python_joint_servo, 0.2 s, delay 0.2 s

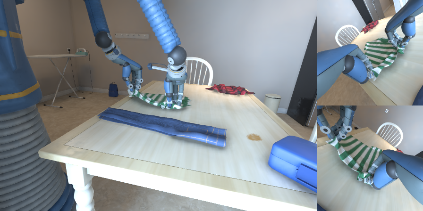R joints 105 8 -6 72 -101 37 54, 799 -280 29, 4 4 -100, 65 75 5, 0, tips 29 68 194, 37 92 200, 7 88 197, -22 87 194. L joints 110 -11 42 97 64 58 -47, 655 -82 85, 6 1 -100, -98 -20 -6, 0, tips 30 -70 194, 37 -95 200, 8 -94 199, -22 -89 194. Torso joints 302. Camera 257 -1018 325, 50 80 -32, 85 -52 5
right.servo_j([1.840, 0.134, -0.106, 1.252, -1.755, 0.651, 0.948])
right.gripper.move(0.000)
right.move_thumb(0.029, 0.068, 0.194)
right.move_index(0.037, 0.092, 0.200)
right.move_middle(0.007, 0.088, 0.197)
right.move_ring(-0.022, 0.087, 0.194)
left.servo_j([1.921, -0.185, 0.728, 1.686, 1.110, 1.012, -0.819])
left.gripper.move(0.000)
left.move_thumb(0.030, -0.070, 0.194)
left.move_index(0.037, -0.095, 0.200)
left.move_middle(0.008, -0.094, 0.199)
left.move_ring(-0.022, -0.089, 0.194)
torso.move(0.302)

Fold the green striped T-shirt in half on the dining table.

right.servo_j([1.848, 0.132, -0.108, 1.258, -1.756, 0.652, 0.951])
right.move_thumb(0.030, 0.088, 0.186)
right.move_index(0.036, 0.072, 0.193)
right.move_middle(0.007, 0.083, 0.195)
right.move_ring(-0.022, 0.086, 0.194)
left.move_thumb(0.030, -0.088, 0.187)
left.move_index(0.036, -0.076, 0.193)
left.move_middle(0.008, -0.085, 0.195)
